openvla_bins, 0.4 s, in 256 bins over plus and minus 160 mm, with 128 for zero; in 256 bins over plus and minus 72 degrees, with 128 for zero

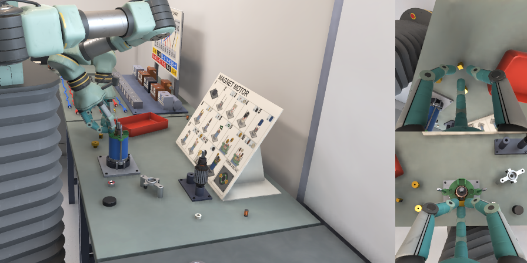R -270 -12 1223, 38 79 48, -14 57 -81, 7, tips 0 -13 147, 12 9 146, -6 3 146. L -347 -29 1470, -9 98 20, 9 -19 98, 24, tips 0 20 147, 17 -10 147, -17 -10 147. Base. Camera 1378, 8 -93 -36

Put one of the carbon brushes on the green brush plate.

130 128 129 122 122 143 0 128 128 128 128 128 128 128 128 128 128 128 128 128 128 128 44 128 128 128 128 128 128 128 128 128 128 128 128
